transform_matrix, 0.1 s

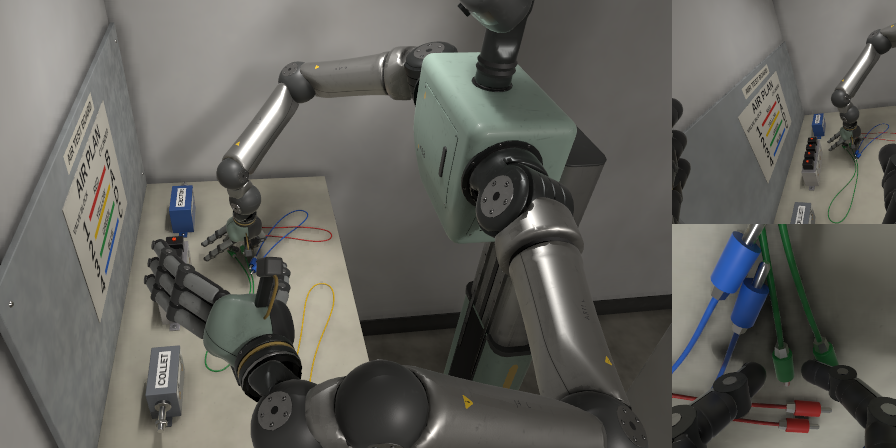R 501 -331 911, 6 -33 -94, 99 16 1, 23, tips 0 -21 145, 23 103 129, 0 19 146, -23 102 130. L 511 359 1484, 28 -96 -10, -91 -23 -34, 126, tips 0 76 145, 23 -74 147, 0 -74 147, -23 -74 147. Base. Camera 472 839 1939, -15 -76 -63, -99 15 5
right matrix: -0.148 0.987 0.059 0.501 0.932 0.160 -0.326 -0.331 -0.331 0.007 -0.944 0.911; gripper: 0.023; thumb: 0.000 -0.021 0.145; index: 0.023 0.103 0.129; middle: 0.000 0.019 0.146; ring: -0.023 0.102 0.130
left matrix: -0.303 -0.911 0.279 0.511 -0.185 -0.231 -0.955 0.359 0.935 -0.341 -0.098 1.484; gripper: 0.126; thumb: 0.000 0.076 0.145; index: 0.023 -0.074 0.147; middle: 0.000 -0.074 0.147; ring: -0.023 -0.074 0.147
base: 0.000 0.000 0.000

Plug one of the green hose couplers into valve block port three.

right matrix: -0.148 0.987 0.061 0.502 0.932 0.159 -0.325 -0.330 -0.330 0.009 -0.944 0.930; gripper: 0.024; middle: 0.000 0.020 0.147; ring: -0.023 0.103 0.129
left matrix: -0.304 -0.911 0.280 0.511 -0.186 -0.231 -0.955 0.359 0.934 -0.343 -0.099 1.484
